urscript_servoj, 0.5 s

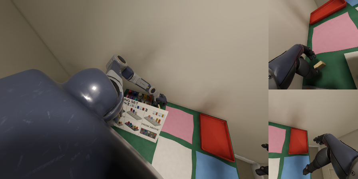R joints 59 57 -62 119 44 -98 34, 461 -239 377, 0 0 -100, 100 0 0, 96, tips 15 -12 123, 21 106 124, 4 106 125, -13 107 122, -28 104 102. L joints 50 73 -133 73 -66 9 146, 502 221 73, -2 -3 -100, -78 62 0, 35, tips 15 -22 124, 23 -72 125, 6 -72 125, -10 -40 66, -21 -39 59. Torso joints 725. Base. Head 52 52. Camera 80 59 799, 38 48 -79, 79 -62 0
servoj([1.0334, 1.0024, -1.0785, 2.0807, 0.7748, -1.7187, 0.5983]) # right
rq_move(0) # right
set_thumb([0.015, -0.012, 0.123]) # right
set_index([0.021, 0.106, 0.124]) # right
set_middle([0.004, 0.106, 0.125]) # right
set_ring([-0.013, 0.107, 0.122]) # right
set_little([-0.028, 0.104, 0.102]) # right
servoj([0.8775, 1.2719, -2.3177, 1.2793, -1.1507, 0.1623, 2.5400]) # left
rq_move(163) # left
set_thumb([0.015, -0.022, 0.124]) # left
set_index([0.023, -0.072, 0.125]) # left
set_middle([0.006, -0.072, 0.125]) # left
set_ring([-0.010, -0.040, 0.066]) # left
set_little([-0.021, -0.039, 0.059]) # left
set_torso([0.725])
set_base([0.000, 0.000, 0.0000])
set_head([0.9060, 0.9088])

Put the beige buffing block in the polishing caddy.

servoj([0.8722, 1.1995, -2.2997, 1.2110, -1.1502, 0.1763, 2.4852]) # left
rq_move(160) # left
set_thumb([0.015, -0.021, 0.124]) # left
set_ring([-0.010, -0.040, 0.067]) # left
set_little([-0.020, -0.039, 0.060]) # left
set_base([0.000, 0.000, 0.0001])
